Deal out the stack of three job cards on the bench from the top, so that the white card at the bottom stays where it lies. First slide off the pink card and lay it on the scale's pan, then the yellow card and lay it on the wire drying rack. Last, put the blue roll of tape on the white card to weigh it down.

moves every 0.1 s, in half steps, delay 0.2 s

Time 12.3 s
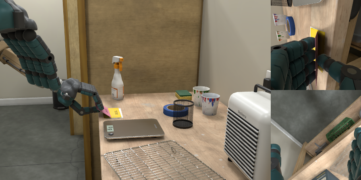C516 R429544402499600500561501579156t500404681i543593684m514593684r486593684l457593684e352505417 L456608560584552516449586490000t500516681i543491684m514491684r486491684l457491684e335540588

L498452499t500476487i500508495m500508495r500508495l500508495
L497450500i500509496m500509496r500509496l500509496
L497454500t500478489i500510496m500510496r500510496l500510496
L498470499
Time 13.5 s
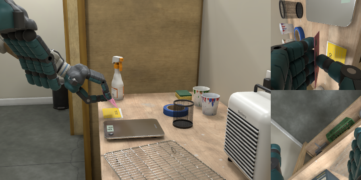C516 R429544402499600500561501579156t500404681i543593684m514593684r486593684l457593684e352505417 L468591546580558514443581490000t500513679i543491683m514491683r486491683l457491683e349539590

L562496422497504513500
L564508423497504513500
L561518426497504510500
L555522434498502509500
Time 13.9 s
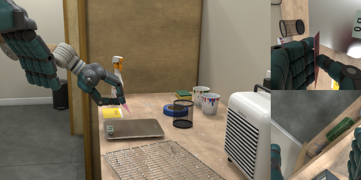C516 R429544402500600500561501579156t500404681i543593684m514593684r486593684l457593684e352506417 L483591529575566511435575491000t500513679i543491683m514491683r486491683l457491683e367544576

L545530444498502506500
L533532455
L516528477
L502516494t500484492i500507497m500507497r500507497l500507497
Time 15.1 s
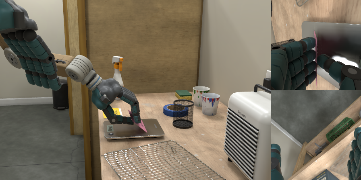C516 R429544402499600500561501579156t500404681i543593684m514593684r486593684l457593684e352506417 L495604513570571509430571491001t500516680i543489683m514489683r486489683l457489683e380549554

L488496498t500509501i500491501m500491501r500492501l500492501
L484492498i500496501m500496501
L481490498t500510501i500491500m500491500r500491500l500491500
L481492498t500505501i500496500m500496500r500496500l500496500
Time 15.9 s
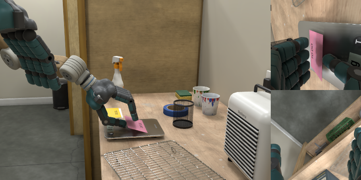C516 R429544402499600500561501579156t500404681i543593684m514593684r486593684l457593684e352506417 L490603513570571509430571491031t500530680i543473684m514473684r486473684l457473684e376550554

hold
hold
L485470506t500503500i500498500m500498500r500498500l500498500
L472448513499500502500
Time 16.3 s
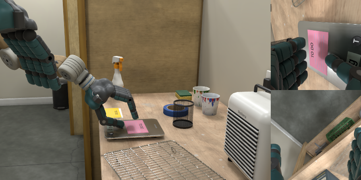C516 R429544402499600500561501579156t500404681i543593684m514593684r486593684l457593684e352506417 L489603513570571509430571491041t500535680i543468683m514468683r486468683l457468683e375550555

L462450531499500504500t500508500i500492500m500492500r500492500l500492500
L461464553499500507500t500503500i500498500m500498500r500498500l500498500
L458478569498500512500t500507500i500494500m500494500r500494500l500494500
L458486579499500514500t500503500i500498500m500498500r500498500l500498500
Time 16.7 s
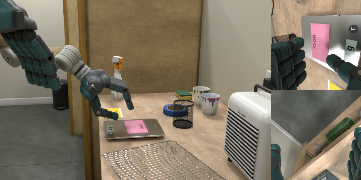C516 R429544402499600500561501579156t500404681i543593684m514593684r486593684l457593684e352506417 L483595518569572509428569491049t500539680i543463684m514463684r486463684l457463684e373549561

L455490582499500514500t500508500i500493500m500493500r500493500l500493500
L455490582498498512500t500503500i500498500m500498500r500498500l500498500
L457490580498498512500t500507500i500494500m500494500r500494500l500494500
L456494578500500513500t500503500i500498500m500498500r500498500l500498500
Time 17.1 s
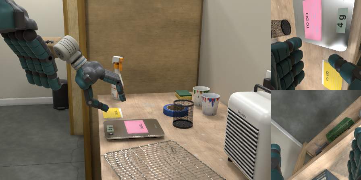C516 R429544403499600500561501579156t500404681i543593684m514593684r486593684l457593684e352506417 L474592535562578508422562490059t500544680i543459684m514459684r486459684l457459684e371539582

L464508568498500512500t500508500i500493500m500493500r500493500l500493500
L474524556498498509500t500512500i500489500m500489500r500489500l500489500
L484540543t500515500i500486500m500486500r500486500l500486500
L490552533
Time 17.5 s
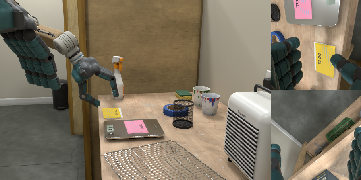C516 R429544403499600500561501579156t500404681i543593684m514593684r486593684l457593684e352506417 L467594550555583508418556488069t500549680i543453684m514453684r486453684l457453684e370524599

L490558528
L492560527
L493560525
L494558523
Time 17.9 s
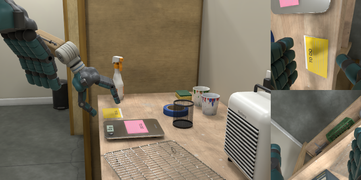C516 R429544402499600500561501579156t500404681i543593684m514593684r486593684l457593684e352506417 L465606558554584508417554488093t500561680i543442684m514442684r486442684l457442684e365526600

L494544513
L495526503
L496510499
hold
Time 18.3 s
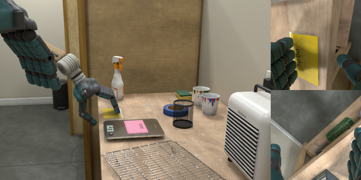C516 R429544403499600500561501579156t500404681i543593684m514593684r486593684l457593684e352506417 L464618562554584508417554488094t500562680i543442684m514442684r486442684l457442684e361532595

hold
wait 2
L497500500t500501500i500499500m500499500r500499500l500499500
L497506500500498500500
L490504500
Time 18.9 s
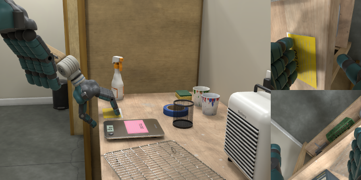C516 R429544402499600500561501579156t500404681i543593684m514593684r486593684l457593684e352506417 L464619562554584508417555488094t500562680i543442684m514442684r486442684l457442684e360533594

L478498498
L467498497
L461498495
L458498495
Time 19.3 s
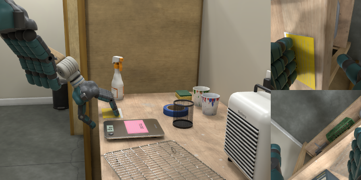C516 R429544402499600500561501579156t500404681i543593684m514593684r486593684l457593684e352506417 L462621562554584508417555488095t500562680i543440684m514440684r486440684l457440684e359533594

L461498495
L468498495
L474498497
L484498498
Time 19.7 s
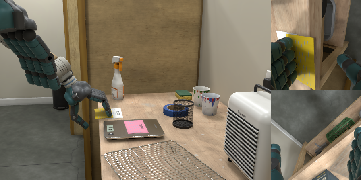C516 R429544402499600500561501579156t500404681i543593684m514593684r486593684l457593684e352506417 L454621561554584508417555488096t500562680i543440684m514440684r486440684l457440684e352534595

hold
hold
L500498500502498494500t500498500i500503500m500503500r500503500l500503500
L502498501502498488500t500496500i500502500m500502500r500502500l500502500
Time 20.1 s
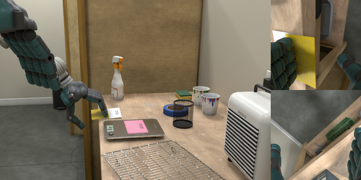C516 R429544402499600500561501579156t500404681i543593684m514593684r486593684l457593684e352506417 L451621560554584508417555487096t500562680i543440684m514440684r486440684l457440684e350534595

L503498502501500486500t500495500
L504498501503500487500t500494500i500502500m500502500r500502500l500502500
L504496498502500491500t500494500i500503500m500503500r500503500l500503500
L504494498501500493500t500498500i500502500m500502500r500502500l500502500
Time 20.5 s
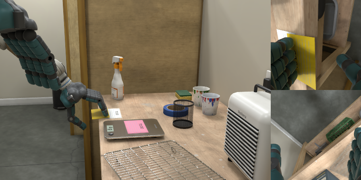C516 R429544402499600500561501579156t500404681i543593684m514593684r486593684l457593684e352506417 L452621561560580510421560487092t500560680i543442684m514442684r486442684l457442684e347536594

L503492500t500495500i500505500m500505500r500505500l500505500
L502492501t500495500i500508500m500508500r500508500l500508500
L502492501i500505500m500505500r500505500l500505500
L503492500t500495500i500505500m500505500r500505500l500505500
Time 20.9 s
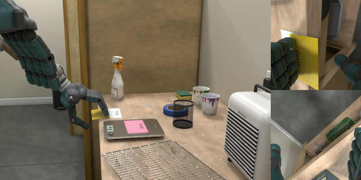C516 R429544402499600500561501579156t500404681i543593684m514593684r486593684l457593684e352506417 L453621561564577510424564488085t500556680i543445684m514445684r486445684l457445684e345537593

L503492500t500495500i500505500m500505500r500505500l500505500
L503492500t500495500i500505500m500505500r500505500l500505500
L502492501t500495500i500505500m500505500r500505500l500505500
L502492501t500495500i500505500m500505500r500505500l500505500
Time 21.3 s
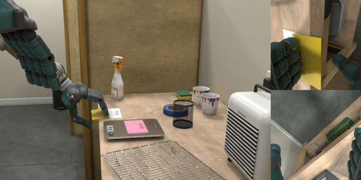C516 R429544402499600500561501579156t500404681i543593684m514593684r486593684l457593684e352506417 L454620561564577510424564488073t500551680i543451684m514451684r486451684l457451684e346536593

L503492500t500495500i500505500m500505500r500505500l500505500
L503490500t500495500i500505500m500505500r500505500l500505500
L502492501t500495500i500505500m500505500r500505500l500505500
L502492501t500495500i500505500m500505500r500505500l500505500
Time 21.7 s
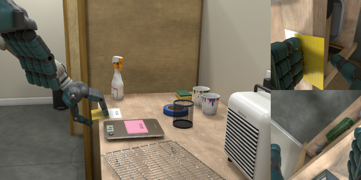C516 R429544402499600500561501579156t500404681i543593684m514593684r486593684l457593684e352506417 L456619561564577510424564488063t500546680i543457684m514457684r486457684l457457684e348536593

L502492501t500495500i500505500m500505500r500505500l500505500
L500492500t500495500i500506500m500506500r500506500l500506500
L500492500t500495500i500506500m500506500r500506500l500506500
L500492500501500498500t500495500i500506500m500506500r500506500l500506500
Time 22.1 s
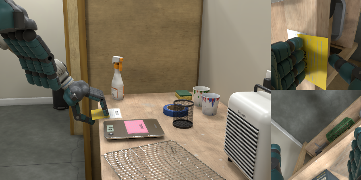C516 R429544402499600500561501579156t500404681i543593684m514593684r486593684l457593684e352506417 L457618561564577510424564488052t500541681i543463684m514463684r486463684l457463684e349535594

L497488500503500487500t500495500i500506500m500506500r500506500l500506500
L490482500504500475500t500494500i500506500m500506500r500506500l500506500
L484480500505500471500t500494500i500505500m500505500r500505500l500505500
L486482499505500471500t500494500i500505500m500505500r500505500l500505500
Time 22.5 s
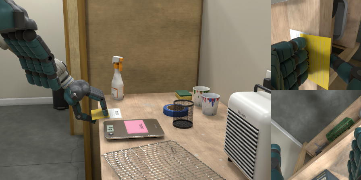C516 R429544402499600500561501579156t500404681i543593684m514593684r486593684l457593684e352506417 L457617561566574511427567488040t500537681i543470684m514470684r486470684l457470684e347535594

L487484497504498470500t500494500i500505500m500505500r500505500l500505500
L488484498505498471500t500494500i500505500m500505500r500505500l500505500
L493484499504500482500t500494500i500504500m500504500r500504500l500504500
L497484498t500495500i500505500m500505500r500505500l500505500
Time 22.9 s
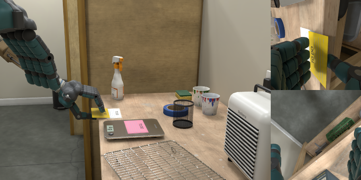C516 R429544402499600500561501579156t500404681i543593684m514593684r486593684l457593684e352506417 L455613561580558513443581490028t500530681i543476684m514476684r486476684l457476684e337539590

L500484500t500495500
L502486501t500495500i500505500m500505500r500505500l500505500
L502488501t500495500i500504500m500504500r500504500l500504500
L503488500t500495500
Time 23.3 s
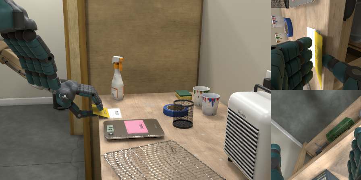C516 R429544402499600500561501579156t500404681i543593684m514593684r486593684l457593684e352505417 L455610561584552514449586492017t500525681i543482684m514482684r486482684l457482684e334540589

Lt500498500
Lt500494498i500503499m500503499r500503499l500503499
Lt500498500i500501500m500501500r500501500l500501500
L497496500t500493497i500503499m500503499r500503499l500503499
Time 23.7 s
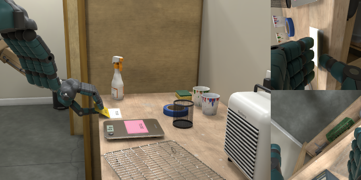C516 R429544403499600500561501579156t500404681i543593684m514593684r486593684l457593684e352505417 L456609561584552514449585492009t500520680i543486684m514486684r486486684l457486684e334539589

Lt500499500i500502500m500502500r500502500l500502500
Lt500497500i500504500m500504500r500504500l500504500
Lt500498501i500504500m500504500r500504500l500504500
Lt500497501i500504500m500504500r500504500l500504500
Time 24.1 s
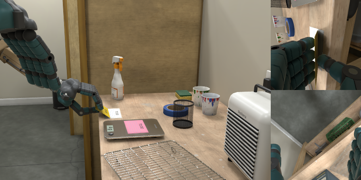C516 R429544402499600500561501579156t500404681i543593684m514593684r486593684l457593684e352505417 L456609561584552514449586492002t500516679i543488683m514488683r486488683l457488683e334539589

Lt500495498i500501499m500501499r500501499l500501499
Lt500486492i500505497m500505497r500505497l500505497
Lt500477488i500508496m500508496r500508496l500508496
Lt500479489i500509496m500509496r500509496l500509496
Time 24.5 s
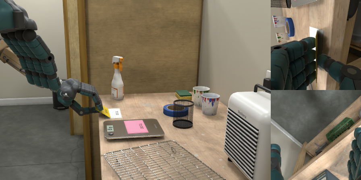C516 R429544402499600500561501579156t500404681i543593684m514593684r486593684l457593684e352505417 L456609561584552514449586492000t500516680i543491683m514491683r486491683l457491683e334539590

Li500509496m500509496r500509496l500509496
L497492500
L497484500
L497472500
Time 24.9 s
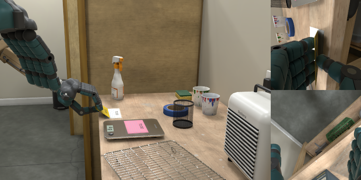C516 R429544402499600500561501579156t500404681i543593684m514593684r486593684l457593684e352505417 L456609561584552514449586492000t500513679i543491683m514491683r486491683l457491683e334539590

L496458499
L496450499
L498450499
L498462499
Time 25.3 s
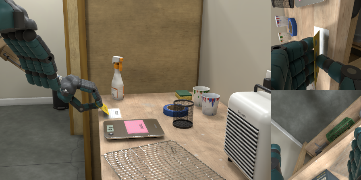C516 R429544402499600500561501579156t500404681i543593684m514593684r486593684l457593684e352505417 L456603561584552514449586492000t500513678i543491683m514491683r486491683l457491683e335536593

hold
L497494500
hold
hold
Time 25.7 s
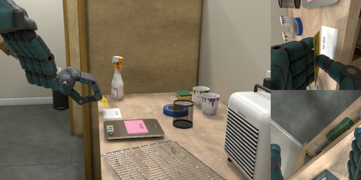C516 R429544403499600500561501579156t500404681i543593684m514593684r486593684l457593684e352505417 L456596561584552514449585492000t500513678i543491683m514491683r486491683l457491683e336533597

L517490460502504501500
L536482419499510504500
L547480399499512507500
L545482401501510508500
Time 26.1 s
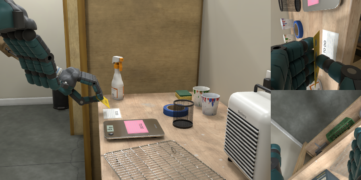C516 R429544403499600500561501579156t500404681i543593684m514593684r486593684l457593684e352505417 L459595555584552512448585493000t500513678i543491683m514491683r486491683l457491683e337534595

L543480404501510506500
L542480405499512507500
L540480407499512507500
L542478405498510506500
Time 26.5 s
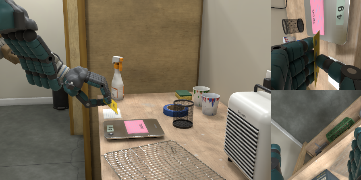C516 R429544402499600500561501579156t500404681i543593684m514593684r486593684l457593684e352505417 L469592534582557506443582498000t500513678i543491683m514491683r486491683l457491683e348544582

L542482405499510507500
L543484404501512506500
L541490403501512506500
L542494405498510506500
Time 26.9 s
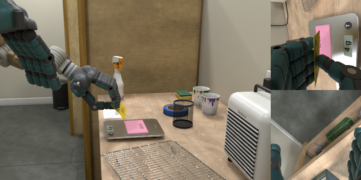C516 R429544402499600500561501579156t500404681i543593684m514593684r486593684l457593684e352506417 L479589513579561500439579503000t500513678i543491683m514491683r486491683l457491683e360550567

L542498405498510506500
L542504405499510507500
L542506405501510506500
L542504405499510504500
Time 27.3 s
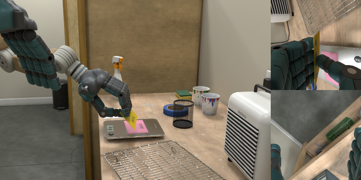C516 R429544402499600500561501579156t500404681i543593684m514593684r486593684l457593684e352506417 L489589491576565494436576507000t500513678i543491683m514491683r486491683l457491683e372552550

L542504405499510504500
L543506407499510504500
L540510411498508506500
L536514419499506504500
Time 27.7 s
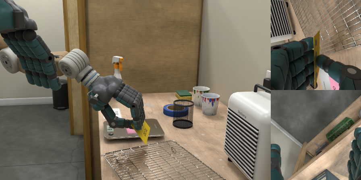C516 R429544402499600500561501579156t500404681i543593684m514593684r486593684l457593684e352506417 L500592470573568489433573513000t500513678i543491683m514491683r486491683l457491683e384549531

L529522431499506502500
L521528448499504502500
L510526475
L499516494t500486493i500507497m500507497r500507497l500507497
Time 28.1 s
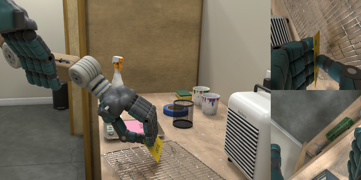C516 R429544402499600500561501579156t500404681i543593684m514593684r486593684l457593684e352506418 L508597452570570485432571516000t500513678i543491683m514491683r486491683l457491683e395541515

L491508505t500495498i500502499m500502499r500502499l500502499
L491502505t500501500i500499500m500499500r500499500l500499500
L490500503t500501500i500499500m500499500r500499500l500499500
L489502501
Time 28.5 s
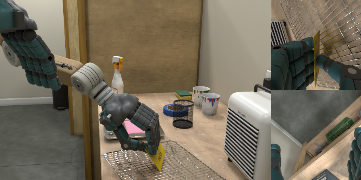C516 R429544402499600500561501579156t500404681i543593684m514593684r486593684l457593684e352506418 L509601451569570485431571516000t500514678i543490683m514490683r486490683l457490683e397538510

L488506503i500499500m500499500r500499500l500499500
L490506503t500502500i500498500m500498500r500498500l500498500
L492504504t500510501i500490500m500490500r500490500l500490500
L490500503t500506501i500495500m500495500r500495500l500495500
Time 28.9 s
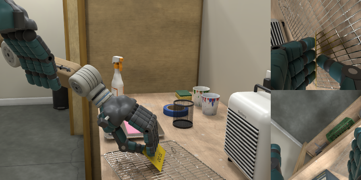C516 R429544402499600500561501579156t500404681i543593684m514593684r486593684l457593684e352506418 L507603451569570485431571516001t500515679i543489683m514489683r486489683l457489683e396539511

L488496503t500510501i500492500m500492500r500492500l500492500
L482490504t500505500i500497500m500497500r500497500l500497500
L481490505t500509500i500492500m500492500r500492500l500492500
L481490505t500504500i500496500m500496500r500496500l500496500
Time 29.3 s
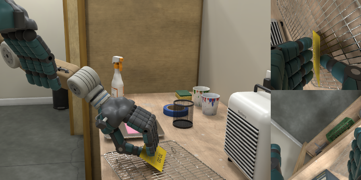C516 R429544402499600500561501579156t500404681i543593684m514593684r486593684l457593684e352506418 L506604451569570485431571516016t500523680i543481683m514481683r486481683l457481683e395540511

L482492504t500509500i500492500m500492500r500492500l500492500
L483492502t500509500i500491500m500491500r500491500l500491500
L486494502t500507500
hold
